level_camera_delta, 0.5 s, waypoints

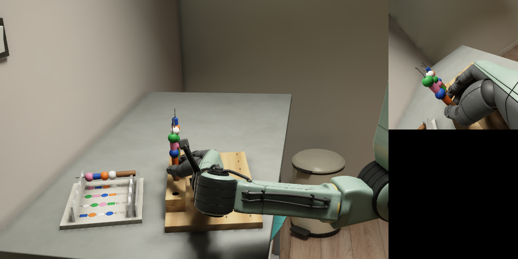R -63 485 1049, -69 33 64, 68 0 73, 9, tips 19 41 148, 31 69 151, 8 71 150, -14 48 74. Camera 567, -2 35 94, 100 5 0

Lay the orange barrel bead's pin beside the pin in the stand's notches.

R496469493497495477491t501512497i498492498m500494498r500501495
